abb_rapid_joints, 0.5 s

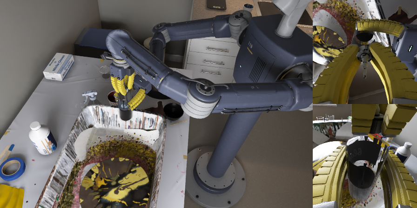R joints 61 41 -78 116 164 45 62, 684 -54 317, 81 57 -15, 57 -82 1, 60. L joints 98 2 -85 62 -127 122 152, 672 -62 390, 0 0 -100, -73 -68 0, 18. Camera 774 647 1105, -22 -62 -75, -96 29 4
T_ROB_R: MoveAbsJ [61.5,41.1,-77.7,115.6,164.2,44.6,61.9], vmax, fine, tool0;
T_ROB_R: g_MoveTo 60.0;
T_ROB_L: MoveAbsJ [97.8,1.8,-85.2,62.1,-127.0,121.5,152.3], vmax, fine, tool0;
T_ROB_L: g_MoveTo 18.2;

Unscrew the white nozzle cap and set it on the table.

T_ROB_R: MoveAbsJ [61.5,41.1,-77.7,115.7,164.2,44.7,61.9], vmax, fine, tool0;
T_ROB_R: g_MoveTo 51.6;
T_ROB_L: MoveAbsJ [102.2,6.3,-85.5,68.0,-124.2,124.3,146.5], vmax, fine, tool0;
T_ROB_L: g_MoveTo 11.4;
